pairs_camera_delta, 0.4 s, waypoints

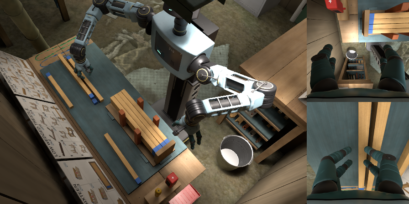R -430 -179 1597, -5 49 87, -78 52 -34, 28, tips 18 -22 131, 19 22 132, -19 22 131, -19 -22 131. L 146 140 1130, -5 50 87, -60 -71 37, 112, tips 19 66 131, 19 -66 131, -19 -66 131, -19 66 131. Base. Camera 1414, 5 -49 -87

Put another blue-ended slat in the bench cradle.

R: position x=-27 y=-3 z=-2 rotation rx=+0.0 ry=-0.3 rz=-0.5 grip=-1 thumb thumb_x=+0 thumb_y=+1 thumb_z=+0 index index_x=+0 index_y=+0 index_z=-1 middle middle_x=+0 middle_y=+0 middle_z=+0 ring ring_x=+0 ring_y=+1 ring_z=+0 | L: position x=+0 y=+0 z=+0 rotation rx=+0.5 ry=+0.0 rz=+0.1 index index_x=+0 index_y=+0 index_z=+0 middle middle_x=+0 middle_y=+0 middle_z=+0 ring ring_x=+0 ring_y=+0 ring_z=+0 | base forward=+0 left=-1 turn_left=+0.0
